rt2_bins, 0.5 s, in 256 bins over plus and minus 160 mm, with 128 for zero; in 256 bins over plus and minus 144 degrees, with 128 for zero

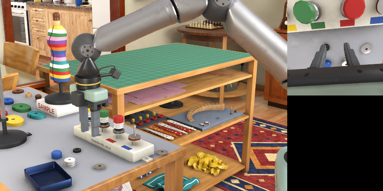R 635 154 67, 0 0 -100, -87 50 0, 38. Base. Camera 207 1084 465, 27 -92 -29, -96 -28 0

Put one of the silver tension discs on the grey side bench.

0 58 118 168 128 128 128 160 128 128 128
